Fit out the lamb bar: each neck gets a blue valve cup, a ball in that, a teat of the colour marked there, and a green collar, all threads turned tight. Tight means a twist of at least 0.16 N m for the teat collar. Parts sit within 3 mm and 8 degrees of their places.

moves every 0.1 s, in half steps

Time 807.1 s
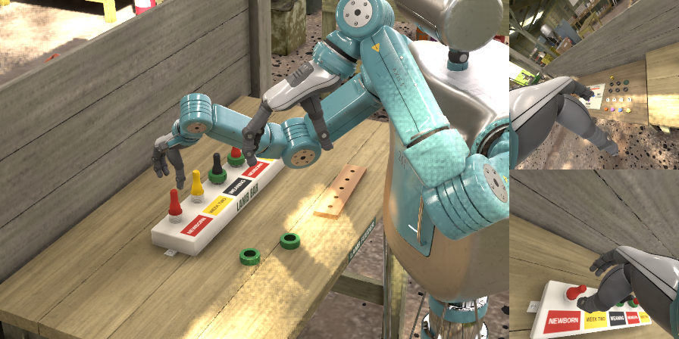C529 R447730658500600500441500581058t515510624i524583625m506583625e520715668 L511639517500600500597500526096t515512623i521394624m504394625e569641483

hold
hold
R509494499500498500500t500496500i500505500m500505500
R521488496500492500500t500495500i500506500m500506500
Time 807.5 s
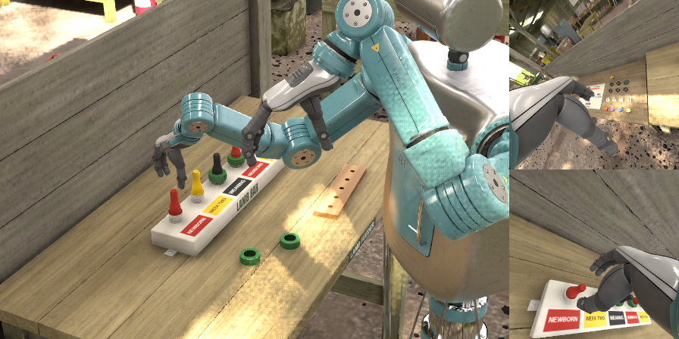C529 R449729658500600500440500580062t515508624i524586625m506586625e521715668 L511639517500600500597500526096t515512623i521394624m504394625e569641483

R536494496500480500500
R546506494500470500500
R545512495500464500500
R539514495501460498500
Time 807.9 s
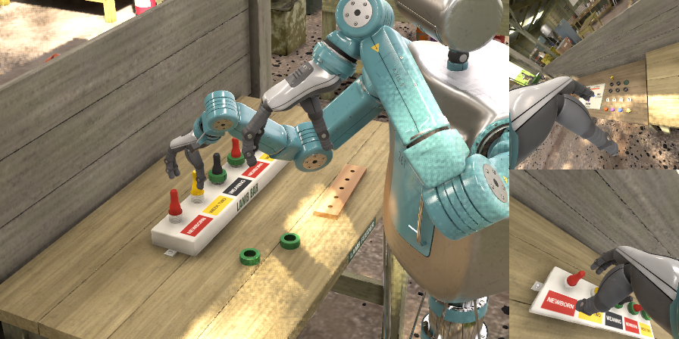C529 R458731657499600500423499564069t515505624i524589625m506589625e527720674 L511639517500600500597500526096t515512623i521394624m504394625e569641483

R536514496501460498500
R537514494498460499500
R535514495498462499500
R535516495500462500500
